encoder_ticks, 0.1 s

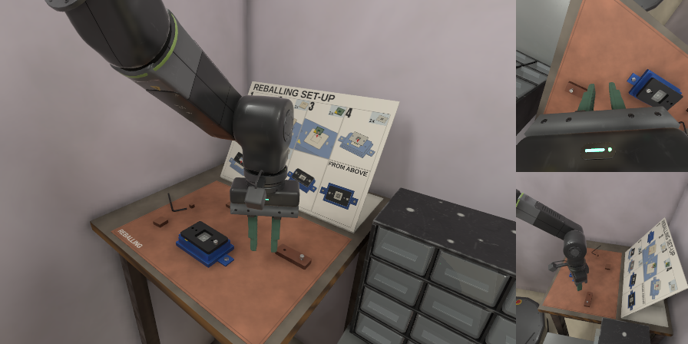R joints -34 41 84 0 55 -18, 520 230 54, -1 0 -100, -78 63 0, 25. Torso joints 395. Base. Camera 276 -117 402, 50 75 -44, 83 -55 0
1664,2519,3006,2049,2671,1848,25,395,0,0,2048

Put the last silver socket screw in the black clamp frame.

1681,2526,2990,2046,2678,1558,25,395,0,0,2048
